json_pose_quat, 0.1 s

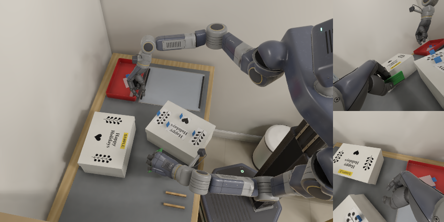R 542 -402 168, -16 65 -74, 82 -32 -46, 8, tips 15 31 125, 15 63 126, 7 43 74, -10 40 66, -22 40 59. L 529 -61 172, 25 -45 -86, -71 51 -47, 1, tips 16 -39 124, 20 -56 125, 5 -55 125, -12 -54 121, -27 -51 109. Base. Camera 587 380 1209, -12 -53 -84, -98 21 1
{"right": {"position": [0.542, -0.402, 0.168], "rotation": [0.345, -0.807, -0.468, -0.100], "gripper": 0.008, "thumb": [0.015, 0.031, 0.125], "index": [0.015, 0.063, 0.126], "middle": [0.007, 0.043, 0.074], "ring": [-0.010, 0.040, 0.066], "little": [-0.022, 0.040, 0.059]}, "left": {"position": [0.529, -0.061, 0.172], "rotation": [0.016, -0.416, 0.870, -0.264], "gripper": 0.001, "thumb": [0.016, -0.039, 0.124], "index": [0.020, -0.056, 0.125], "middle": [0.005, -0.055, 0.125], "ring": [-0.012, -0.054, 0.121], "little": [-0.027, -0.051, 0.109]}, "base": [0.000, 0.000, 0.000]}

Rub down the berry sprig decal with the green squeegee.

{"right": {"little": [-0.021, 0.040, 0.059]}, "left": {"position": [0.522, -0.108, 0.192], "rotation": [-0.019, -0.397, 0.894, -0.207], "gripper": 0.000, "thumb": [0.016, -0.055, 0.118], "index": [0.020, -0.043, 0.120], "middle": [0.005, -0.050, 0.123], "ring": [-0.012, -0.053, 0.120]}}
